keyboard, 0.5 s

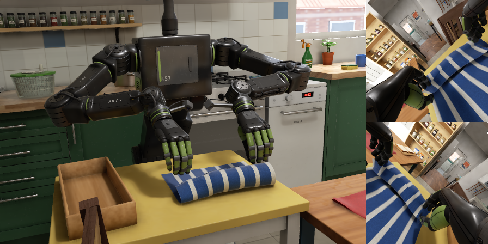R -20 336 851, 8 97 -24, 45 -25 -86, 21, tips 15 29 124, 21 65 125, 4 65 125, -13 65 122, -28 67 109. L 178 338 910, 8 96 -26, -12 26 96, 22, tips 15 -29 124, 21 -65 125, 4 -65 125, -13 -65 122, -28 -67 109. Base. Camera 395, -1 24 97, 100 5 0

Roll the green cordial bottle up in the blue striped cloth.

R> a22 r28 w24 i1 e1 z12 thumb 0 -5 0 index 0 4 0 middle 0 4 0 ring 0 3 0 little 0 4 0 L> a12 r21 w12 k2 q1 z9 thumb 0 3 0 index 0 -2 0 middle 0 -3 0 ring 0 -3 0 little 0 -3 0
